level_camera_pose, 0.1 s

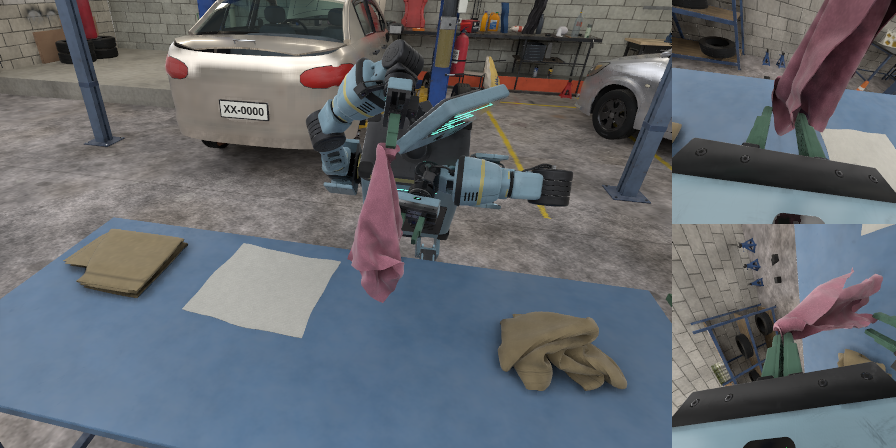R 118 283 800, -15 65 -75, 4 76 65, 3. L 178 524 830, -37 35 -86, -92 0 40, 33. Base. Camera 1588, 1 51 86, 100 -2 0
R530571450485565425504576565003 L545631457463535414408500540033 B500500500

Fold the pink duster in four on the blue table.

R530571450485565425504576565000 L543632455463535414408500540030
